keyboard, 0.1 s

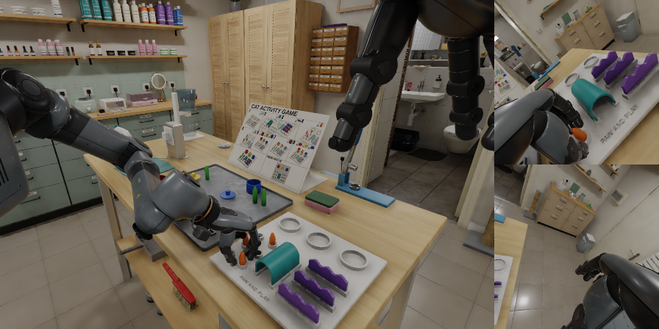R 132 56 202, 0 100 -1, 99 0 12, 96, tips 17 -13 122, 29 106 123, 6 107 125, -18 107 121. L -19 415 471, 7 100 0, -85 6 -52, 22, tips 16 -27 123, 25 -66 124, 6 -66 125, -13 -41 63. Camera 1319, -1 38 93, 100 1 0

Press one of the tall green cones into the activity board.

L> r8 x1
